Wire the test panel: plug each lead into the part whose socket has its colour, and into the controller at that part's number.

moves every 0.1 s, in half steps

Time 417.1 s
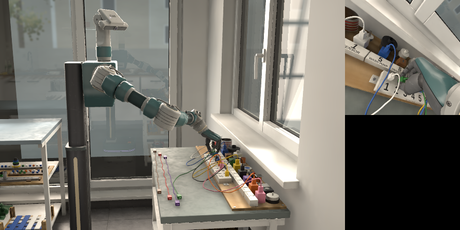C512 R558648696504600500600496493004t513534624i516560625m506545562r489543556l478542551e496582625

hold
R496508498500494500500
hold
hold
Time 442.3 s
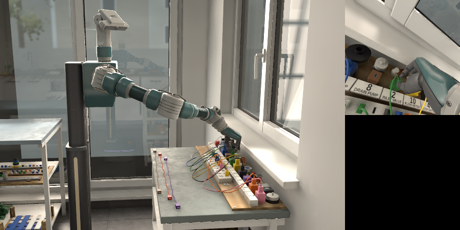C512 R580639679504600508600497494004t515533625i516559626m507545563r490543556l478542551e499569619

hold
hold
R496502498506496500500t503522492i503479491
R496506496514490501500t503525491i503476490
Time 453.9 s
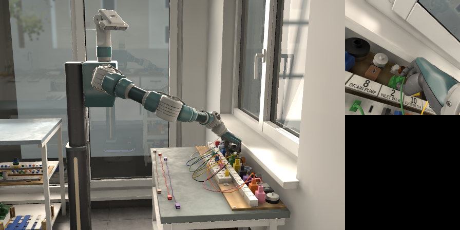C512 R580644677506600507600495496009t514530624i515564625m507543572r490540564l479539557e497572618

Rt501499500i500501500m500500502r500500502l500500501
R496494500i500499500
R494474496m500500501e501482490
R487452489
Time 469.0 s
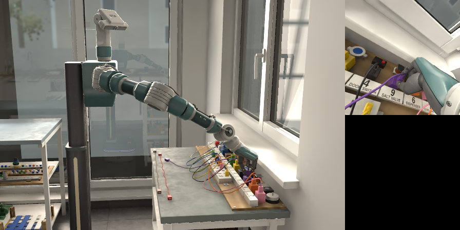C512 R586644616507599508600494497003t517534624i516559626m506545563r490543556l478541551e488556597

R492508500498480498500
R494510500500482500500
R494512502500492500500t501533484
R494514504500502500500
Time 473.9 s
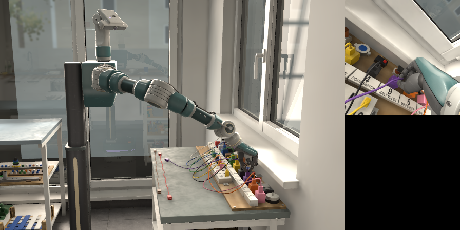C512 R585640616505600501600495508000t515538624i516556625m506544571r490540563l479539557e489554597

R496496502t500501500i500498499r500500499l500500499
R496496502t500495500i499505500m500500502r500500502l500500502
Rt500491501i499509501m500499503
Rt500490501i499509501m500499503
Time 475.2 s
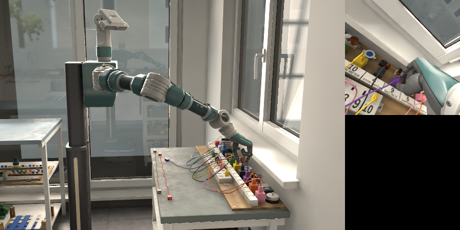C512 R579630623505600502599495509011t515528625i515565625m506543574r490540566l479539560e484546591

R426476572512488505500
R424486574516486507500e473490479
R424490574519484509500
R424494574521482511500
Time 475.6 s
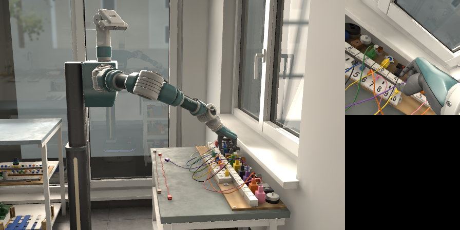C512 R565626637501599511599497516011t515528625i515565625m506543574r490540566l479539560e478543586

R424496574523482511500
R424498572523482509500
R426500572523482509500e489504491
R426502574523480511500e496504496
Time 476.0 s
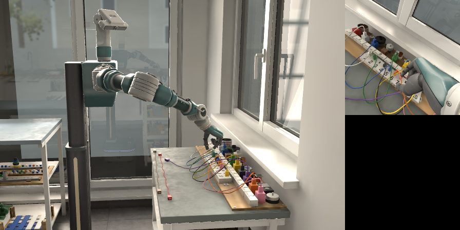C512 R549625653493596526596500529011t515528625i515565625m506543574r490540566l479539560e474545583

R426504576523480511500e500506498
R424506574523480511500e500512500
R424508574523482509500e502518502
R426512574523482509500e506524506
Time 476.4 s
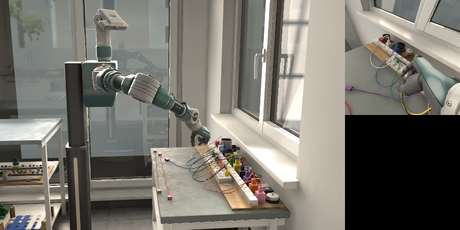C512 R534626669481590539591501543011t515528625i515565625m506543574r490540566l479539560e474547583

R426516574523482511500e511530509
R426520574521482509500e513532511
R426528572519484509500e513546515
R430540570518486507500e511560517
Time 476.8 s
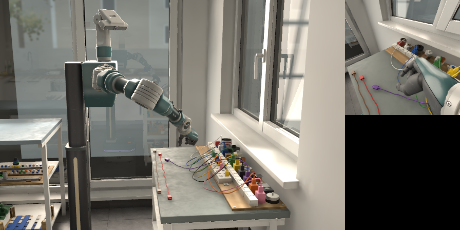C512 R516631686468580550583499555011t515528625i515565625m506543574r490540566l479539560e478553586

R437554564516488507500e505576520
R451570551512490503500e501582522
R464578534506496502500e495580522
R481570519e487568515
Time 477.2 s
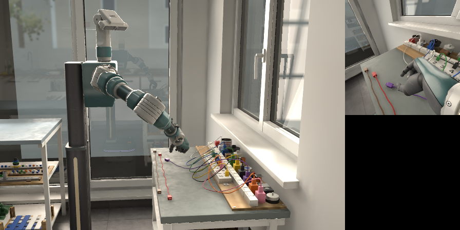C512 R506645696462575554580497560011t515528625i515565625m506543574r490540566l479539560e479569591

R490554509500500500500e482554509
R494530502
hold
hold
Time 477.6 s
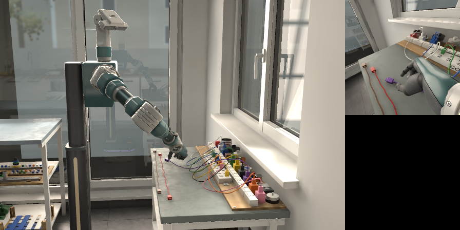C512 R505653697462575554580497560011t515528625i515565625m506543574r490540566l479539560e477576592

hold
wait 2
R500498504
hold
hold
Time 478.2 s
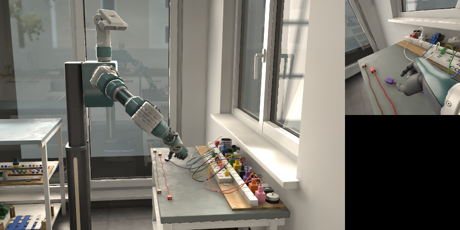C512 R505653697462575554580497560011t515528625i515565625m506543574r490540566l479539560e477576593

hold
R487502517500504500500
R476504529500508500500
R470512534500510500500e571446550
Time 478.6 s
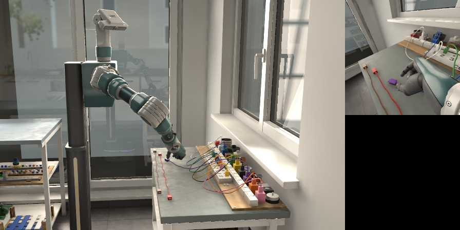C512 R502653701464574556582496557011t515528625i515565625m506543574r490540566l479539560e483572596

R474522530500512498500
R477530519498510500500
R488528507
R494520502
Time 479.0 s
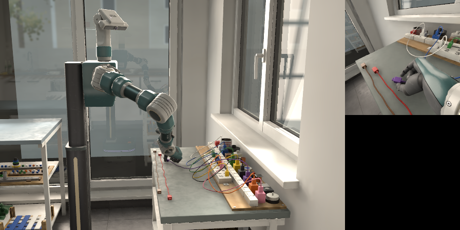C512 R499659705467574558585496553011t515528625i515565625m506543574r490540566l479539560e491569605

hold
hold
Rt497499500
Rt496499500
Rt497504500i500497500
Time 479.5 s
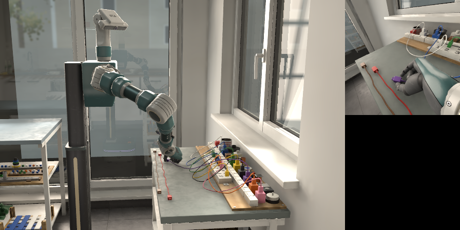C512 R499659704467574558585497553010t518529624i515565625m506543574r490540566l479539560e491569605

Rt497505500i500496500
Ri500496500
Rt497505500i500495500
Rt497501499i500497500
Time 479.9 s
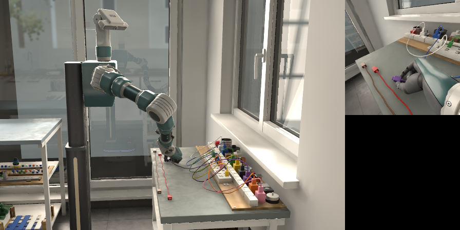C512 R499659704467574558585497553006t518532625i515561626m506543574r490540566l479539560e491569605

Rt498506498i501496499r500500499
Rt498511497i501492497m500500497r500500497l500500498
Rt499515496i502488496l501500497
Rm500500497r500500497
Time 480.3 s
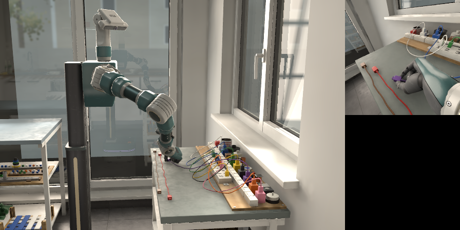C512 R499659705467574558585496553004t518533625i516560625m506543572r490540564l479539558e491570605

Ri502487496m500500497r500500497l501501497
Rt498513496m500500497
Rm500500497r500500497l500500498
Rm500500497r500500497l500500498
R496494500t498515495i502486495m500500497l500500498
R496472500t498516494i502485494m500500497r499501497l500501498
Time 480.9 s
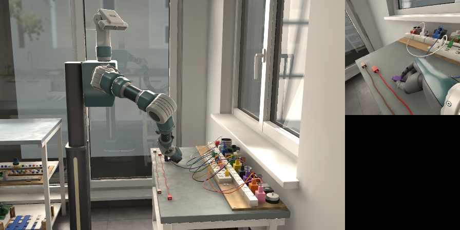C512 R499659704467575558585497553003t517533625i516560625m506544567r491540559l479540553e491569605

R498444496t499513496i502488496m500500497l500501498
R499418486t500508498i501492498m500500497
R500406472t500507498i501493498m500501498r500502499l500501499
R503410452t501508497i502491497
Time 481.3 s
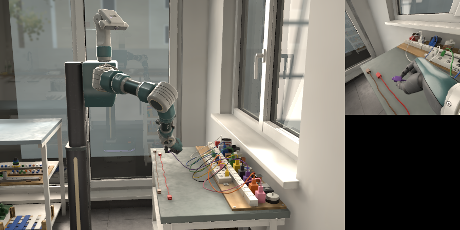C512 R500643701467575558585496553004t516533625i515561626m506544563r490541557l478541551e491555600

R508424431t501510497i502490497
R515442417t501512496i502488496
R525458410t501514496i502487496r500501499
R533472404
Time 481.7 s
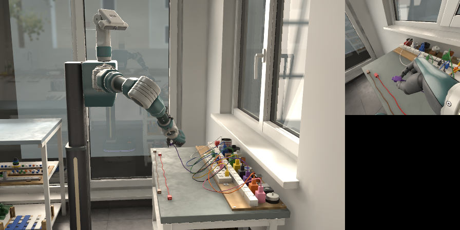C512 R504630684467574558585496553004t517533624i516560625m506545563r490543556l478541551e471551581

R537478406496500498500t501509498i501492498
R536482424484504495500t501507498i500493497
R535484446473508489500m500500501r500500501
R532488458467512488500t501508498i501491497
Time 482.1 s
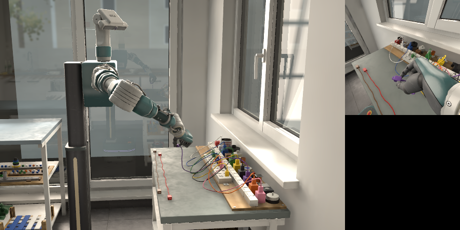C512 R512627665472582550586499550004t517533624i515561625m506545563r490543556l478541551e459551574

R528492462465512488500t500509498
R528492466465512488500t500507498i501493498
R530494470465512488500
R533496472465512488500l500500501
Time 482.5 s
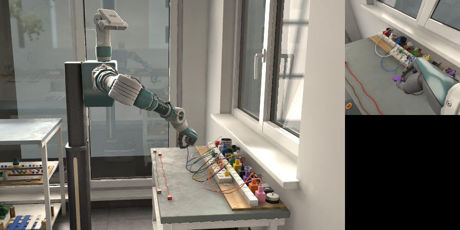C512 R519626657482594531591503542004t518533625i515561625m506545564r490543557l478541551e458546574

R533496476465512488500
R533496476465512488500
R533498478465512488500
R535498480467512488500t500508498i501492498r500499500
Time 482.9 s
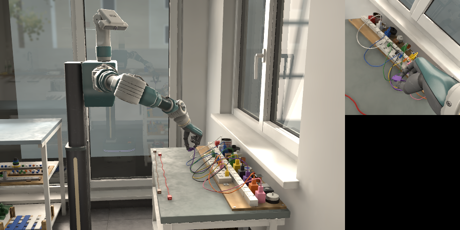C512 R526626650492599507594505533005t518533624i515561625m506545564r490543557l478541552e463546576

R537500480465512488500
R539500480465512488500t500507498e545496526
R539500484465512488500e550494531
R541502486465512486500e552496535
